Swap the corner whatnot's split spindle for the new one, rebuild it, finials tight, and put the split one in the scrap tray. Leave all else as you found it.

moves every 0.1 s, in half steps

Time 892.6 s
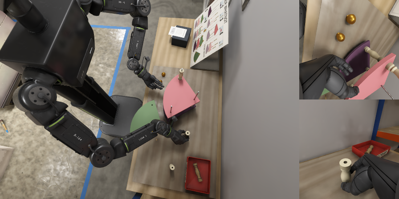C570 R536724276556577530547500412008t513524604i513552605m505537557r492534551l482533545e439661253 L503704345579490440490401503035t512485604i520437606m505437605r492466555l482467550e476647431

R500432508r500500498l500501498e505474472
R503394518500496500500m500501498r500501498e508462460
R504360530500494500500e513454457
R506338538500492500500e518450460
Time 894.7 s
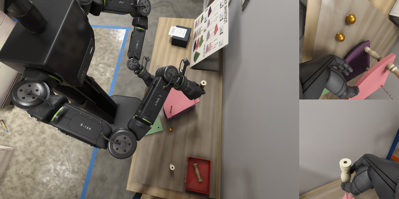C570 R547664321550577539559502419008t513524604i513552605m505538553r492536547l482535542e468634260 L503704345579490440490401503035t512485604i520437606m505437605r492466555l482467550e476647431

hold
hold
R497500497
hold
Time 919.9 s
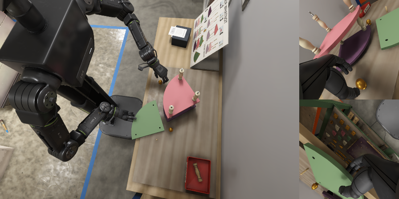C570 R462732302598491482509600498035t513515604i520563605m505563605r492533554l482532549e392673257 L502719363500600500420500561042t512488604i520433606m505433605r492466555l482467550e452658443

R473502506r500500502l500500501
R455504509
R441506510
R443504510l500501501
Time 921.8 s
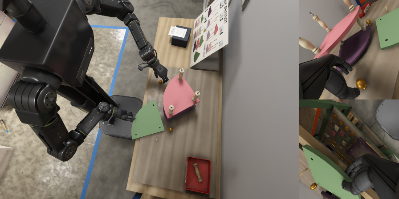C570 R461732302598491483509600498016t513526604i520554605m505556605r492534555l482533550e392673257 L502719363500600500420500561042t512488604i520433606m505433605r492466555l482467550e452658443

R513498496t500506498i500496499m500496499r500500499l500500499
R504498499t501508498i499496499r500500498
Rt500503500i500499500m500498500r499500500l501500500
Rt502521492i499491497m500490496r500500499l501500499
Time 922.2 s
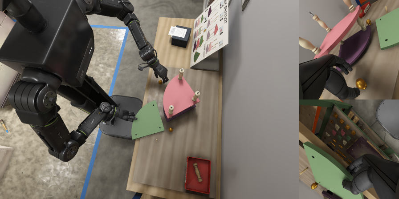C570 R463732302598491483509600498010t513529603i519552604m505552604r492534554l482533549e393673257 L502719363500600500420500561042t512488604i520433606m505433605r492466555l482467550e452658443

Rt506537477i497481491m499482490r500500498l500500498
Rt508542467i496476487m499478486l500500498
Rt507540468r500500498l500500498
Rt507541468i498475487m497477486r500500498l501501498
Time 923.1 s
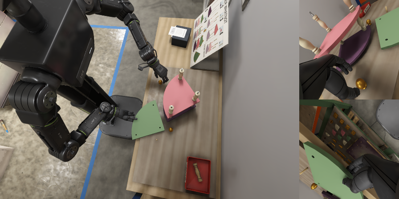C570 R463732302598491483508600498005t514533603i520550604m505551604r492534549l482534544e393673257 L502719363500600500420500561042t512488604i520433606m505433605r492466555l482467550e452658443

R498492501501500502500
R498476501502500506500
R500454500r500501499l500501499
R500432500498500501500
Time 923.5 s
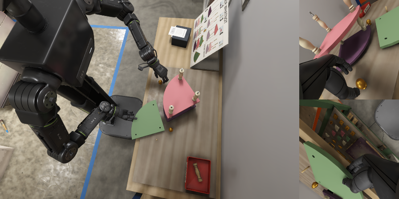C570 R463729302598494483506600499006t514532603i520550604m505551604r492534548l482534544e392672255 L502719363500600500420500561042t512488604i520433606m505433605r492466555l482467550e452658443

R499408498496500493500e479482477
R499382498492500488500e456480483
R505366488491498484500r499501499e447476482
R514360475491496482500e446470478
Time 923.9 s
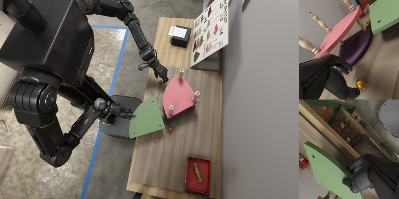C570 R464710301598489484510599496006t514532603i520550604m505551604r492535547l482535543e387668252 L502719363500600500421500561042t512488604i520433606m505433605r492466555l482467550e452658443

R527366457490492478500e467458457
R539376439489488476500
R550384426491484476500
R558392419491482476500
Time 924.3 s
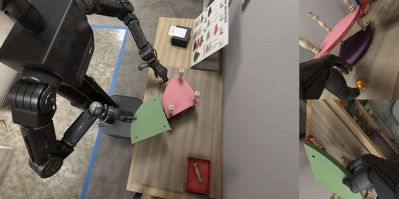C570 R469692294597479490520598492006t514532603i520550604m505551604r491535547l482535543e384660243 L502719363500600500420500561042t512488604i520433606m505433605r492466555l482467550e452658443

R562400426492480479500
R562408447493482481500
R562418476494484487500
R562428505496488493500
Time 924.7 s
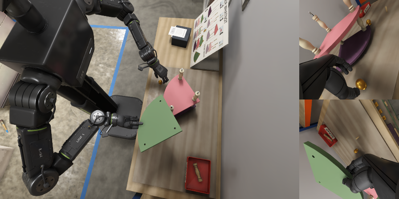C570 R481675284595469502531595492006t514532603i520550604m505551604r491535547l482535543e390649231 L502719362500600500421500561042t512488604i520433606m505433605r492466555l482467550e452658443

R565442538498492501500
R565454569502494506500
R566466596503496512500
R567472618506498515500
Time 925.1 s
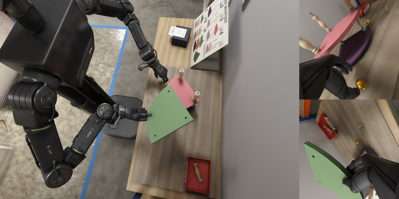C570 R492669295596473504527596493006t514532603i520550604m505551604r491535547l482535543e399657235 L502719362500600500420500561042t512488604i520433606m505433605r492466555l482467550e452658443

R567476633507498517500e601608630
R564478640507498519500e590608664
R563486634506498521500e569592680
R558498619507498523500e548572680
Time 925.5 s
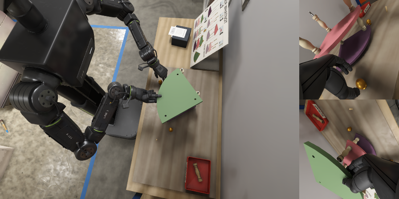C570 R503666316599484504517599496006t514532603i520550604m505551604r491535547l482535543e414674259 L502719363500600500420500561042t512488604i520433606m505433605r492466555l482467550e452658444

R547510593507498523500e533546648
R535516565508500521500e525524603
R521516538506500515500e519510559
R511510516
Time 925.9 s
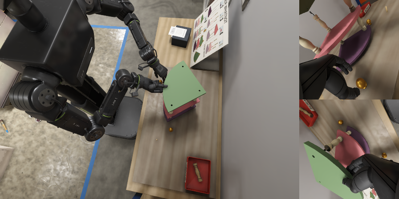C570 R508669327600494504506600499006t514532603i520550604m505551604r491535547l482535543e419680279 L502719363500600500420500561042t512488604i520433606m505433605r492466555l482467550e452658444

hold
hold
hold
hold
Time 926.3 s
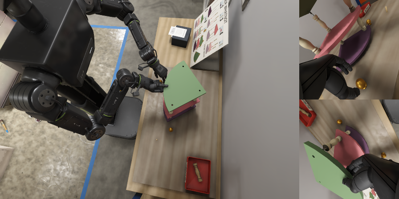C570 R509670327600496504504600500006t514532603i520550604m505551604r491535547l482535543e419680280 L502719363500600500420500561042t512488604i520433606m505433605r492466555l482467550e452658444

Rt506541467m498478487r500501500
hold
hold
R497498497
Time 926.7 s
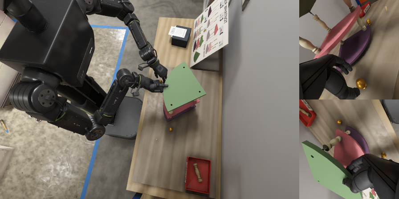C570 R509670327600496504504600500006t514532603i520550604m506551604r491536547l482535543e419680280 L502719363500600500420500561042t512488604i520433606m505433605r492466555l482467550e452658444

hold
hold
hold
R496500499505496496500
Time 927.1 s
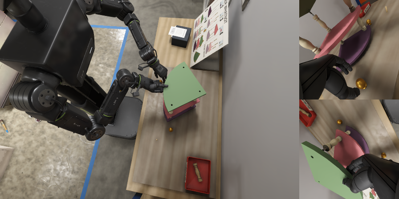C570 R509670327600495504505600500006t514532603i520550604m506551604r491536547l482535543e419680280 L502719363500600500420500561042t512488604i520433606m505433605r492466555l482467550e452658444

R493502498509492493500
R493502498509492493500
hold
R498498499503498497500
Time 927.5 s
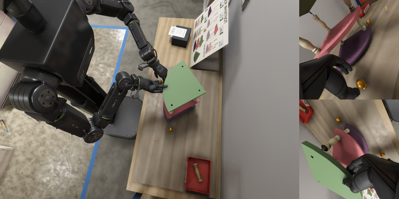C570 R508670327599493507507600504006t514532603i520550604m506551604r491536547l482535543e417680277 L502719363500600500421500561042t512488604i520433606m505433605r492466555l482467550e452658444

R498498499
hold
hold
R498502499
R499508498500498500500
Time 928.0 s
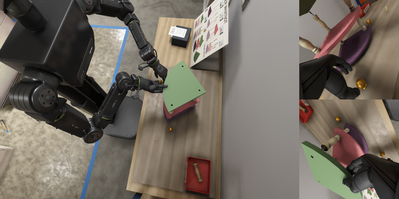C570 R508670327599493507507600505006t514532603i520550604m506551604r491536547l482535543e417680277 L502719363500600500420500561042t512488604i520433606m505433605r492466555l482467550e452658444

R500514500
R498516501
R498516501
R496516499
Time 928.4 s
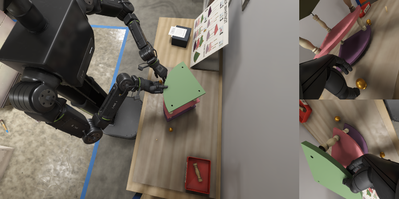C570 R509672327599493508507600505006t514532603i520550604m506551604r491536547l482535543e416680276 L502719363500600500420500561042t512488604i520433606m505433605r492466555l482467550e452658444

R498512499
hold
hold
hold
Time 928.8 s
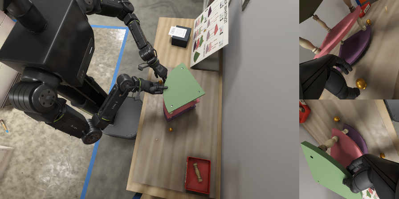C570 R509674327599493508507600505006t513532603i520550604m506551604r491536547l482535543e416680276 L502719363500600500420500561042t512488604i520433606m505433605r492466555l482467550e452658444

hold
R498504499502500501500t506537474i496479490m498480490
R498510499505500505500t504532480i496483492m498484492
R497516497506500507500t503526485i497486494m498487494
R498518499506500507500t503523488i500486495m499488495
